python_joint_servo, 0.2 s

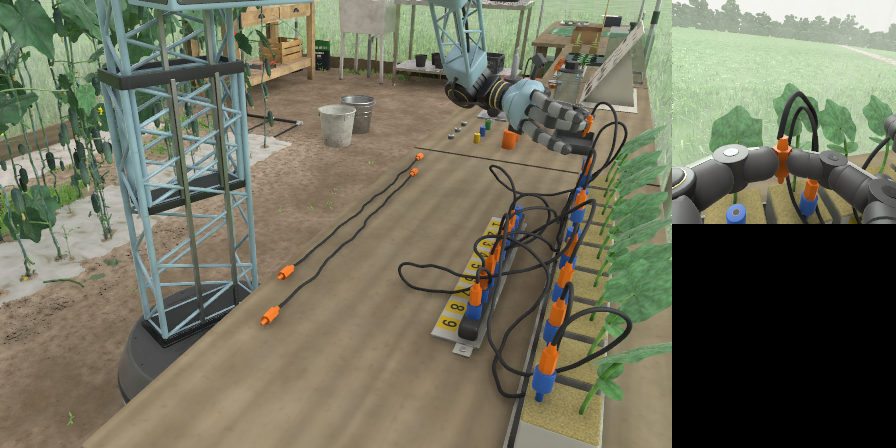R joints -10 87 42 99 12 -95 47, 759 440 195, 99 6 -13, 6 -100 5, 5, tips 0 -16 158, 30 95 176, 0 12 161, -30 96 176. Torso joints 755. Base. Camera 1195 -618 495, -66 60 -45, 67 74 1
arm.servo_j([-0.180, 1.510, 0.739, 1.724, 0.217, -1.665, 0.812])
arm.gripper.move(0.005)
arm.move_thumb(0.000, -0.016, 0.158)
arm.move_index(0.030, 0.095, 0.176)
arm.move_middle(0.000, 0.012, 0.161)
arm.move_ring(-0.030, 0.096, 0.176)
torso.move(0.755)
base.move(0.000, 0.000, 0.000)

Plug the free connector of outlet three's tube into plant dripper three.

arm.servo_j([-0.260, 1.593, 0.740, 1.575, 0.192, -1.699, 0.842])
arm.gripper.move(0.000)
arm.move_thumb(0.000, 0.002, 0.146)
arm.move_middle(0.000, -0.019, 0.135)
arm.move_ring(-0.030, 0.096, 0.175)
